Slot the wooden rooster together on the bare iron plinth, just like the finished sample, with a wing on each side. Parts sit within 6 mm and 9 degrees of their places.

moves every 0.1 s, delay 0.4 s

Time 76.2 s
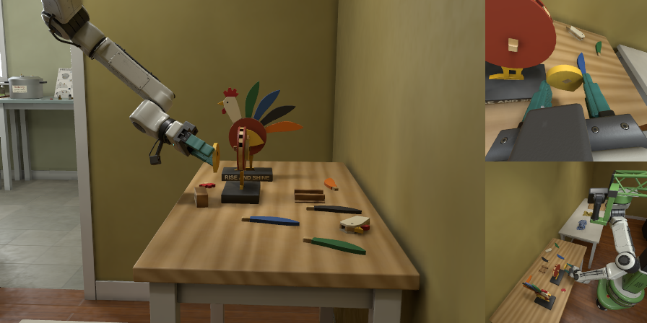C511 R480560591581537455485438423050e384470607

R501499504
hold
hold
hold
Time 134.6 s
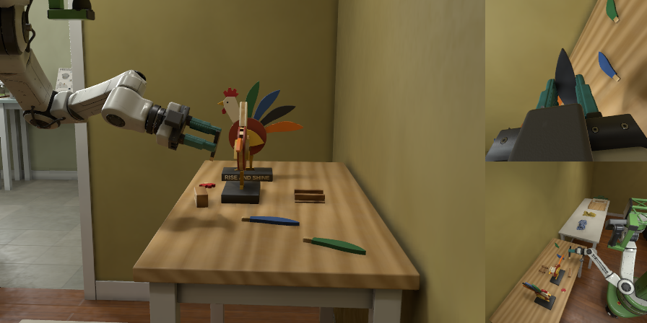C511 R484543555597524495477581446031e356530607

R508501548
R515501539
R520500525
R517500512500499500500
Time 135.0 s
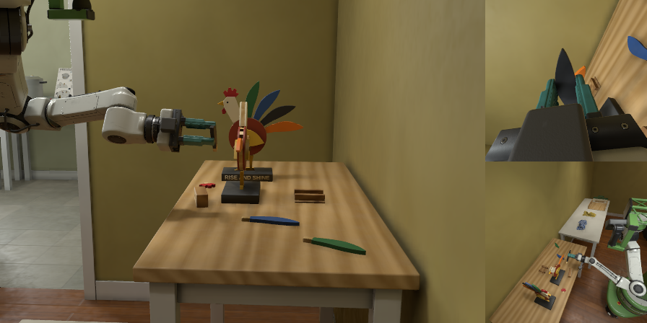C511 R483541571600502495496589456031e344532602

R510500505
R504500501
hold
R500499500
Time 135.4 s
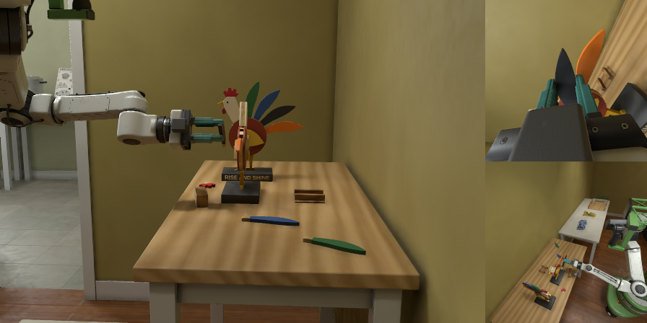C511 R489542586600500494497590456031e349529606

hold
hold
hold
hold
hold
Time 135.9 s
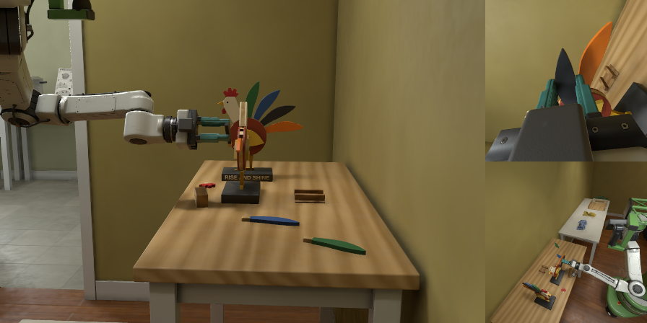C511 R491542586600500495498590456031e350529606

hold
R499488486
R500478474501500499500
R504478475
R509486483
R513492490
R515496495
R512500500
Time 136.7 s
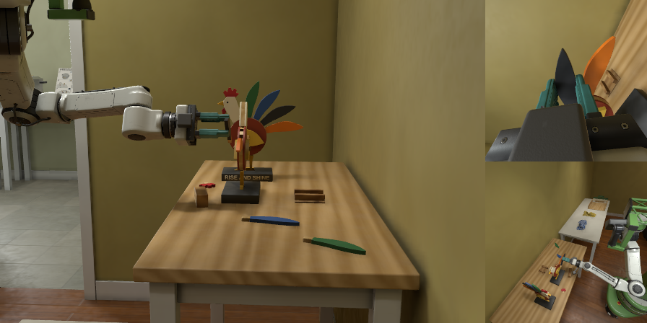C511 R491536580600500495498590457031e352528607

R508503503
R504504505
R502504505
R500505505
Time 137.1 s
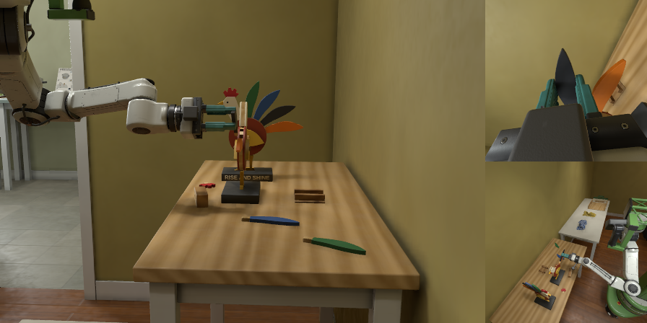C511 R497533576600500495498590457031e359529608

R500505505
R500506506
R500507507501500500500
R500505505
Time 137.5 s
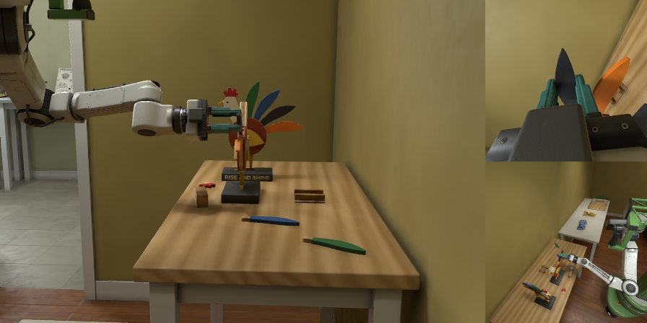C511 R498535578600499495498590457031e359529608

R500503502502500500500
hold
hold
hold
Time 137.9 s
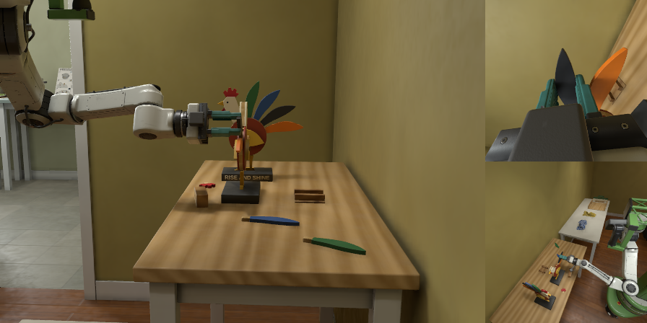C511 R498538581600499495498591458031e359530607

R500500500500500500510
R500500500500500500506
hold
hold
hold
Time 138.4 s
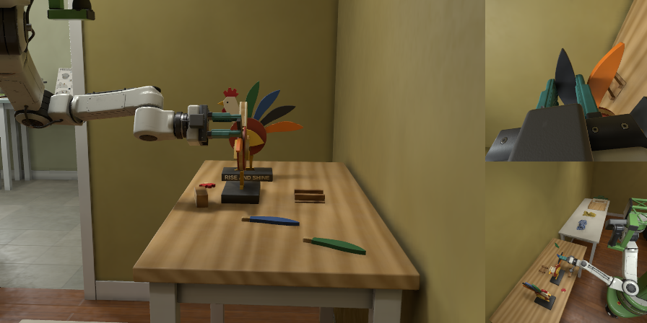C511 R498538581600500495498591459031e359530607

hold
R500498498
R499497494
R497497491
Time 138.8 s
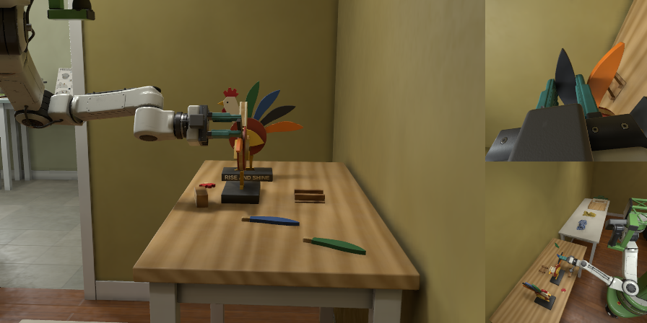C511 R498538581600500495498591459037e359530607

R493497489
R484497492
R472498497
R472498500
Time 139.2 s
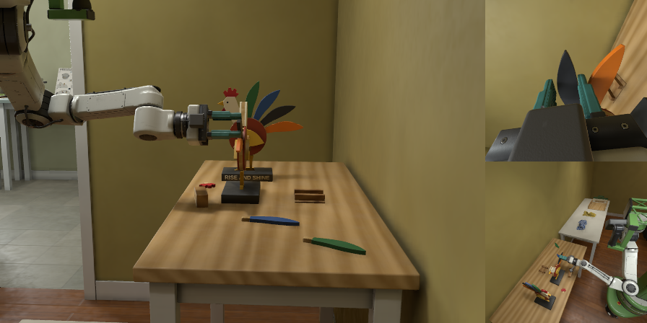C511 R498538579600500495498591459037e359530607

R485499500
hold
hold
hold
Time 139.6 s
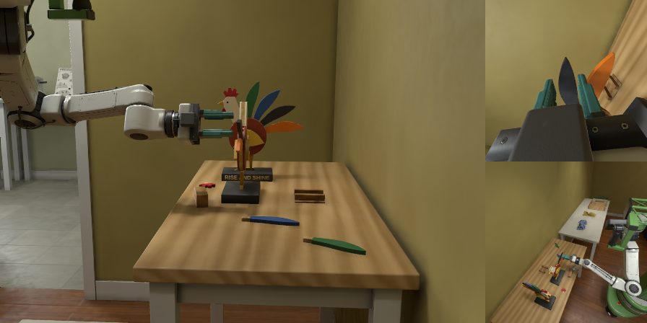C511 R490537577600500495498591459037e349530605

R499496494498500504509
R498492488497499509500
R496489483496498513500
R496488479495497516500e528456526
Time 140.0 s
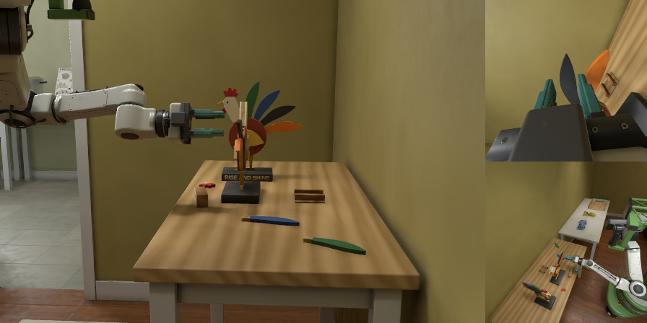C511 R488537577600500495498591459037e348530605

R495488477495496518500e536455524
R495488476496496519500e540460519
R495489476496496519500e544465513
R496490476495495518500e548468508
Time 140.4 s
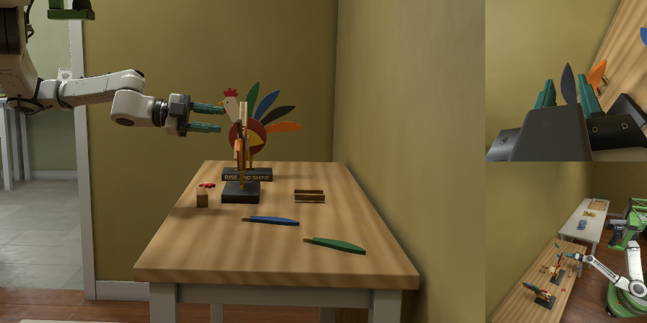C511 R486533570599517497484587453045e356516614

R498491475495495518500
R500492474496494518500
R504496474496494518500e560486492
R508501475496494517500e558496486
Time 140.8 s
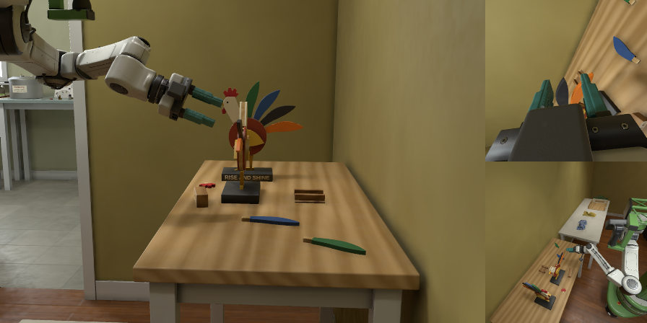C511 R484528560590543501464576446046e374500620

R512507479497493517500e555504482
R515512483497493518500e550504480
R517517489497493518500
R518520494497493517500
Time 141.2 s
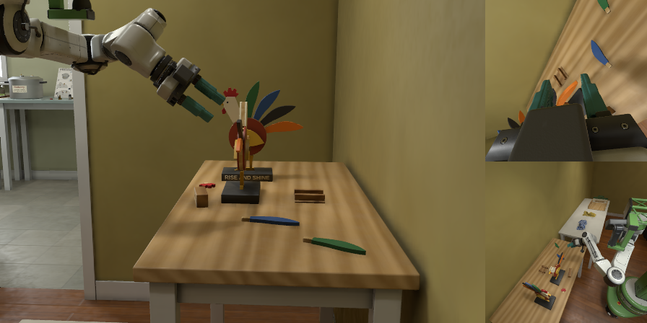C511 R486526549576565505451561438046e399493618

R517522498498492517500
R516523502498492517500e527495483
R515522504498492517500e524494484
R514522506499492517500e523499483
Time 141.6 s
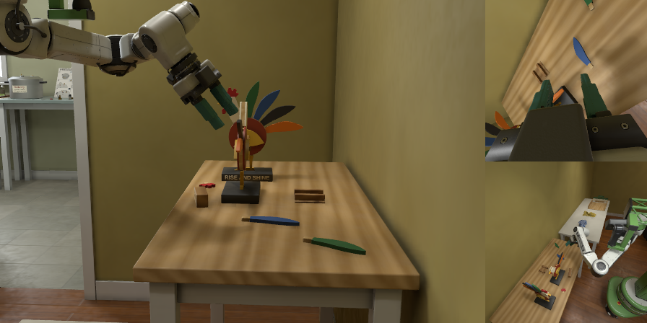C511 R493533544555583508444544430046e418495609

R513523506499492517500e522504482
R513523507500492517500
R513522508500492517500
R512522508500491517500
